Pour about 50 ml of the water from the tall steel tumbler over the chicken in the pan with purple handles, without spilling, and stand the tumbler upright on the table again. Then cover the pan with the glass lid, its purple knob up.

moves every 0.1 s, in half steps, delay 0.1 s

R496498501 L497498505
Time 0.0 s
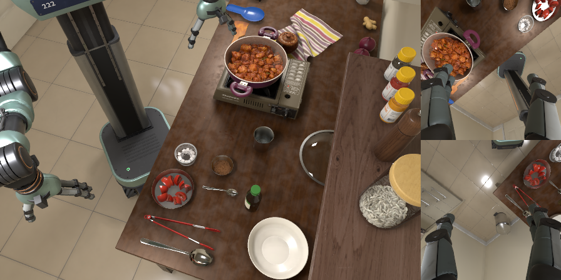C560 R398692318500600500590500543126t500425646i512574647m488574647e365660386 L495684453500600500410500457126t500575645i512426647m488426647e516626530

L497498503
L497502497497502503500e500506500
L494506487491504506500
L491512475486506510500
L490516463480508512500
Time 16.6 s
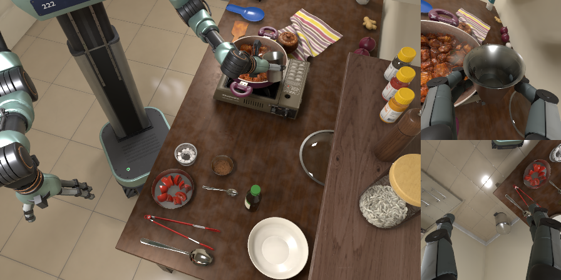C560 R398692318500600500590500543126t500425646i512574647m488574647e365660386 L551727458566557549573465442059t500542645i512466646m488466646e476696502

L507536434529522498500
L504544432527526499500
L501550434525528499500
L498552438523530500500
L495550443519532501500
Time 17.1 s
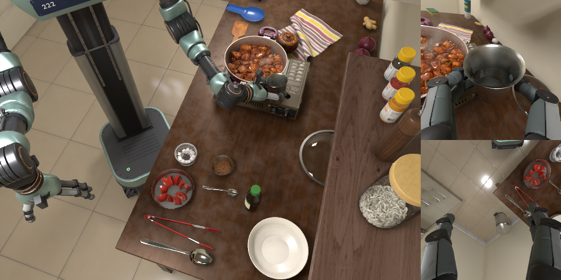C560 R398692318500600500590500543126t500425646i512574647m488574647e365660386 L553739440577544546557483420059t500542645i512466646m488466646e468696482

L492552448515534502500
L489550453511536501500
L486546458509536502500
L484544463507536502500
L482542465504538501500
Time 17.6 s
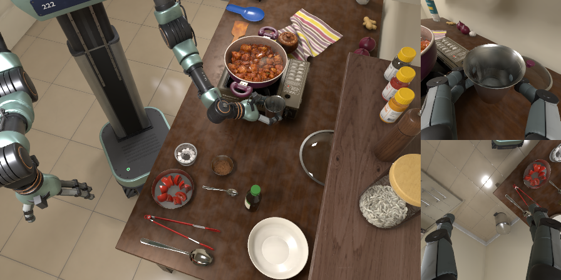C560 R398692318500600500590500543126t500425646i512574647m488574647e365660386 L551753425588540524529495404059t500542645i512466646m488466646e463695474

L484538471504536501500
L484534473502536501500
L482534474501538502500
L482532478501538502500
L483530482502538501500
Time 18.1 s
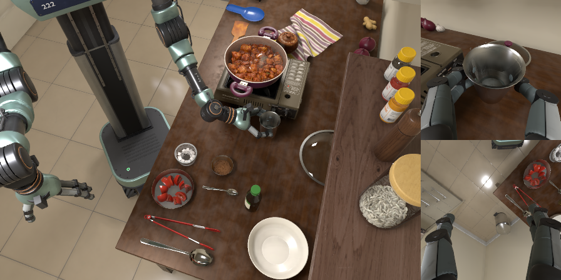C560 R398692318500600500590500543126t500425646i512574647m488574647e365660386 L546764416591541494495498400059t500542645i512466646m488466646e459698478

L485528481502536501500
L485530481503536503500
L484534488505532505500
L487536491505526503500
L493530496502514501500
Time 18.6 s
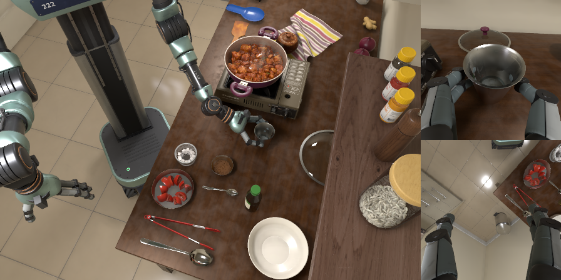C560 R398692318500600500590500543126t500425646i512574647m488574647e365660386 L542773411584544467463501407059t500542645i512466646m488466646e459699484

L498524501
L499514502
L498504501498498501500
hold
hold
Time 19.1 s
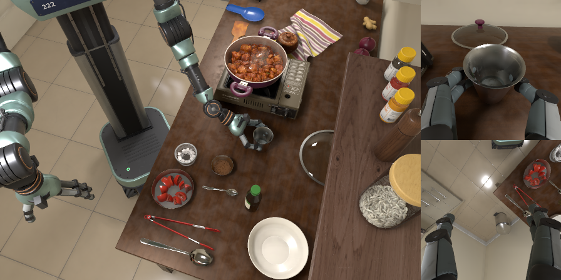C560 R398692318500600500590500543126t500425646i512574647m488574647e365660386 L542779410582544464460501408059t500542645i512466646m488466646e461698480

hold
hold
hold
L499498502t500478496i500517497m500517497
Lt500498500i500502500m500502500
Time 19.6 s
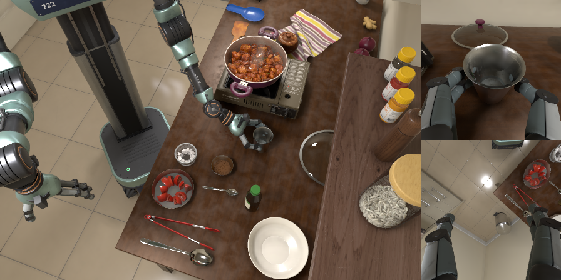C560 R398692318500600500590500543126t500425646i512574647m488574647e365660386 L542779410582544465460501408059t500542645i512466646m488466646e461697479

Lt500501500i500499500m500499500
Lt500502500i500498500m500498500
Lt500503500i500497500m500497500
Lt500506500i500490500m500490500
Lt500511500i500486500m500486500
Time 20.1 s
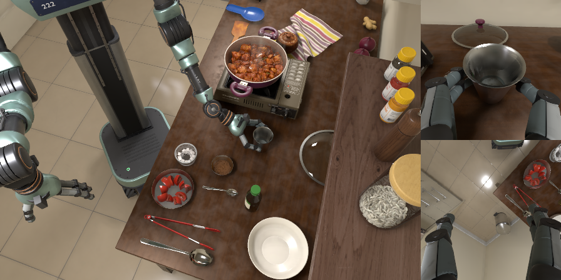C560 R398692318500600500590500543126t500425646i512574647m488574647e365660386 L542779410582544465460501408066t500546645i512462647m488462647e462697479

Lt500506500i500489500m500489500
Lt500501500
hold
R497500503 L499494502t500505500i500493500m500493500
R497504505 L497492503t500507500i500492500m500492500
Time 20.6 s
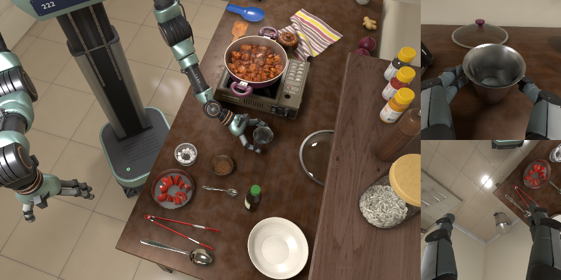C560 R398692318500600500590500543126t500425646i512574647m488574647e365660386 L542779410582544465460501408084t500552645i512450647m488450647e462697479

R496508507 L493488506t500507500i500493500m500493500
R496514509 L486476508
R495520512 L478462510499500496500
R492526515 L474444511495500491500
R490532515 L474428509490500486500
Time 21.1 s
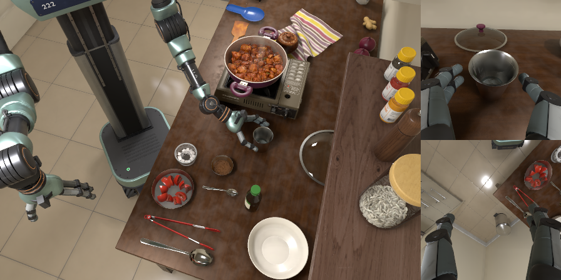C560 R397697320500600500590500543126t500425646i512574647m488574647e364665388 L538771412584541464460501408099t500559645i512443647m488443647e455701490

R488536518 L476414504483500484500
R489540522 L482402496479504485500
R488542524 L492400492477508485500
R488544526 L499398488477510485500t500490500i500507500m500507500
R486544526 L505400486478512487500t500485500i500511500m500511500
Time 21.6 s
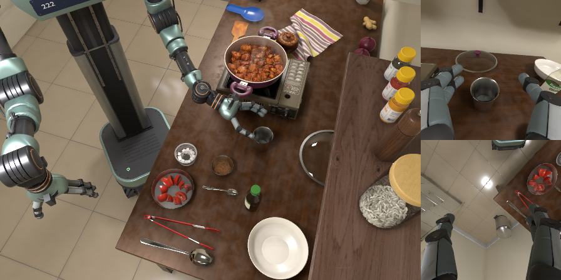C560 R394707325500600500590500543126t500425646i512574647m488574647e362672393 L534748411586525456457491410099t500559645i512443647m488443647e449703502

R486546531 L508398485478514487500t500487500i500511500m500511500
R484546531 L510400485480516487500i500504500m500504500
R484542533 L512402484480518487500i500504500m500504500
R482542534 L516402483480518489500t500507500
R482540534 L518402483480518489500t500494500i500512499m500512499
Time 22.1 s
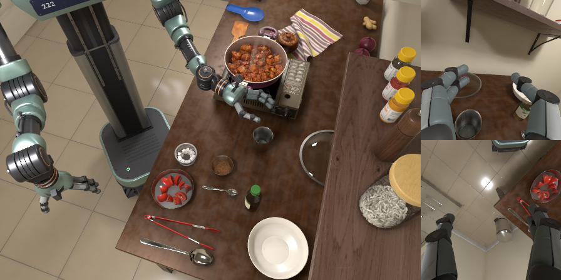C560 R391720333500600500590500543126t500425646i512574647m488574647e358682401 L537721406580506440443480421074t500545646i512454647m488454647e453702510

R482538534 L520400482482518488500t500499500i500503500m500503500
R482534534 L520400482483518490500t500493500i500505500m500505500
R484532533 L519400480483518490500t500501500i500497500m500497500
R485528529 L519404480485516492500t500501500
R485524527 L521400480485516492500
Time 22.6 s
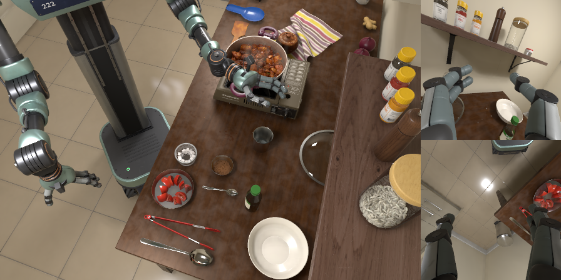C560 R386731342500600500590500543126t500425646i512574647m488574647e353691412 L543692400568488428427473437068t500544646i512459647m488459647e470697515

R486520525 L520406482487516491500
R489516522 L517416485490516492500
R492510517 L513430488491512496500
R492506510 L508450492493508498500
R495504505 L503472497497504497500
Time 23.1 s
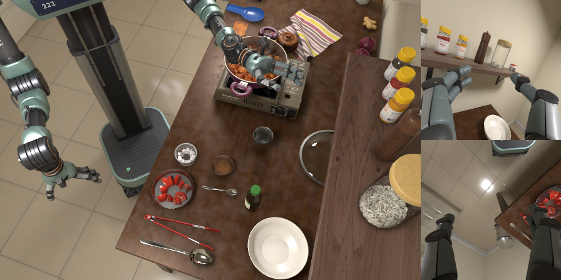C560 R384735347500600500590500543126t500425646i512574647m488574647e350694416 L547673395558478422419472448069t500544646i512457646m488458646e481691515

L498488501
hold
hold
hold
hold
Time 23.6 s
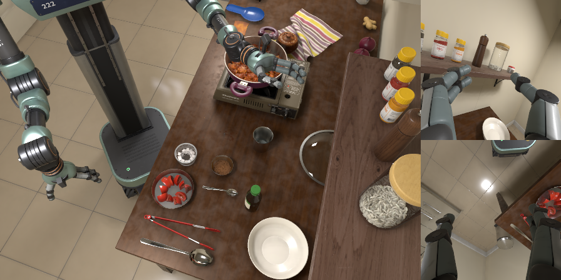C560 R384735347500600500590500543126t500425646i512574647m488574647e350695417 L547670395557477421418472449069t500544646i512457646m488457646e483690515

R497498503
R495496504
L496498501
hold
hold
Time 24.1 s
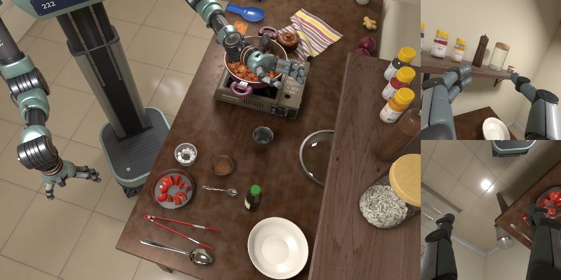C560 R384735347500600500590500543126t500425646i512574647m488574647e350695417 L547671395557477421418472449069t500544646i512457646m488457646e483690515

hold
hold
hold
L501494502500502500500
L502490501500504500500
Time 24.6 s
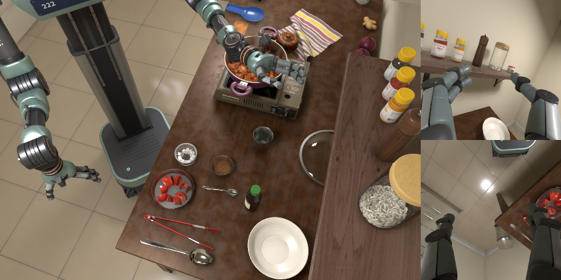C560 R384735347500600500590500543126t500425646i512574647m488574647e350695417 L547671395557477421418472449069t500544646i512457646m488457646e483690515

L503486503501506498500
L505482505501508498500
L508478506501510498500
L510476506503512497500
L509472504506514498500
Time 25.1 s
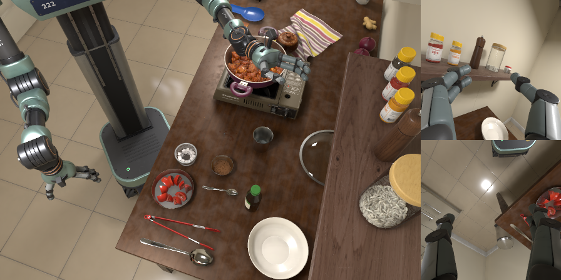C560 R384735347500600500590500543126t500425646i512574647m488574647e350695417 L549667395550477417414474455069t500544646i512457646m488457646e489686517

L512468505506514498500
L512466505508516498500
L510466506510516499500
L510464508513516501500
L510460508515516500500
